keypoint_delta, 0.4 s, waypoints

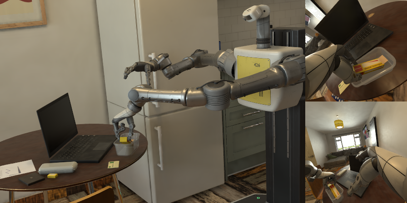R -103 384 2073, -20 53 -82, -90 -44 -6, 104, tips 9 -10 133, 25 112 135, 7 113 135, -11 113 131. L -176 593 1766, -1 100 -4, 97 0 -23, 17, tips 15 -28 134, 16 -72 135, 7 -48 68, -11 -47 60. Camera 670, -2 24 97, 100 8 0

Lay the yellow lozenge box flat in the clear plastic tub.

R500500500500500500500500500 L500513498484500503514500496t497488497i501512497m500500500r500501500
